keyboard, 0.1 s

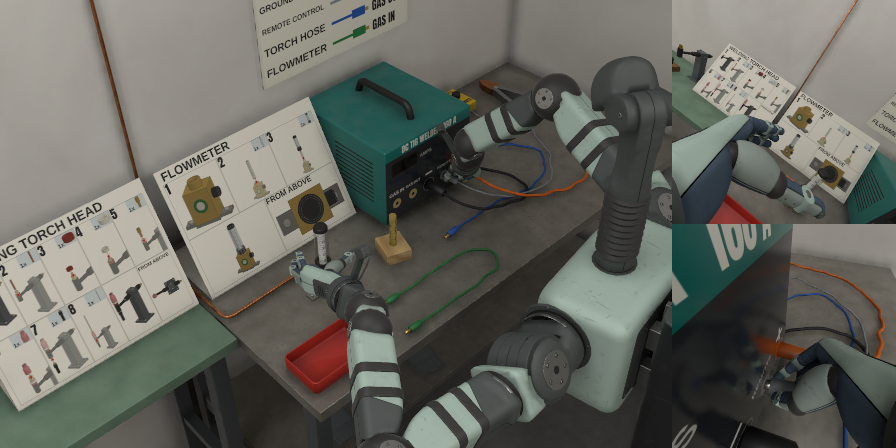R 203 1257 1651, -55 75 38, 79 30 54, 3, tips 3 29 103, 13 51 107, 5 38 53, -8 36 47. L -76 1026 1128, 15 23 96, 98 -13 -12, 81, tips 13 10 103, 18 -89 104, 3 -89 105, -11 -90 102. Base. Camera 1322, -4 65 76, 100 6 0

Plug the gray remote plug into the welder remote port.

R> a1 s1 e1 x3
